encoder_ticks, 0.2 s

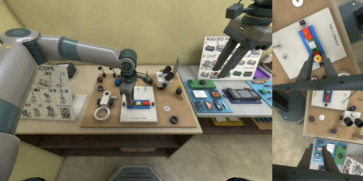R joints 123 60 -96 119 -65 102 -29, 467 -325 300, 0 0 -100, 100 0 0, 31. L joints 96 21 -100 116 92 -80 169, 492 31 72, 0 0 -100, -96 27 0, 32. Torso joints 615. Base. Head 0 48. Camera 134 -1 558, 67 0 -74, 0 -100 0
3448,2728,954,3399,1312,3205,1712,31,3143,2291,907,3368,3090,1137,3966,32,615,0,0,2048,2048,2592

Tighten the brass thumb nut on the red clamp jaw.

3448,2728,954,3399,1312,3205,1712,31,3144,2290,907,3367,3091,1136,3966,14,615,0,0,2048,2047,2592
